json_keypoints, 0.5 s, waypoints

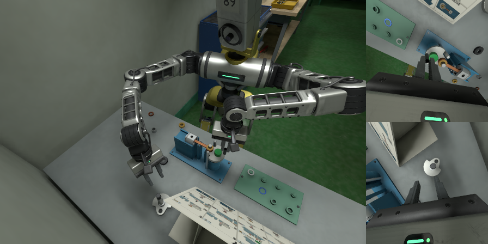R 592 -152 159, 15 26 -95, 88 -48 0, 36. L 402 60 199, 0 1 -100, 9 -100 -1, 10. Base. Camera 786 74 764, -60 -29 -75, -38 92 -5
{"right": {"points": [573.9, -183.6, 272.9, 567.1, -138.4, 158.5, 616.2, -165.4, 158.6]}, "left": {"points": [401.9, 59.2, 319.4, 403.0, 44.7, 199.4, 400.1, 74.9, 199.5]}, "base": [0.0, 0.0, 0.000]}

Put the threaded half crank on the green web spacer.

{"right": {"points": [595.7, -191.0, 267.7, 592.3, -142.2, 154.6, 640.7, -170.4, 154.9]}, "left": {"points": [361.5, -95.1, 338.0, 362.1, -105.0, 218.0, 361.1, -84.9, 218.0]}, "base": [-0.1, 0.0, 0.000]}
